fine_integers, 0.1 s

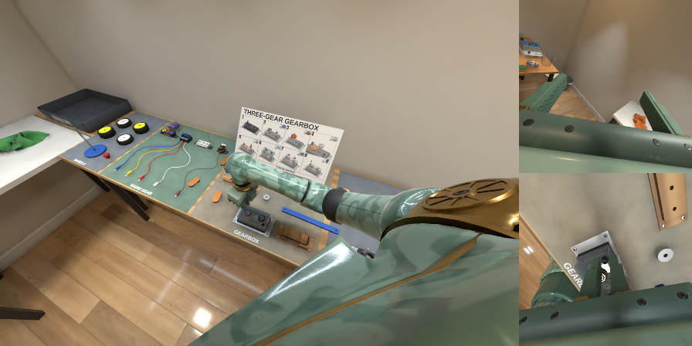R 434 -177 62, -1 1 -100, 40 -92 -1, 13. L 222 635 610, 32 95 -7, 91 -28 29, 110. Base. Head -31 48. Camera 106 -41 640, 57 -34 -75, -52 -85 0
43422,-17703,6187,-30679,-6322,111,1336,22168,63451,60970,-13833,-13454,-15967,11000,0,0,0,-5465,8459

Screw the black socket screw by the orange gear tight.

43449,-17719,6187,-30699,-6043,54,228,22165,63443,60967,-13833,-13453,-15970,11000,11,4,-1,-5442,8456
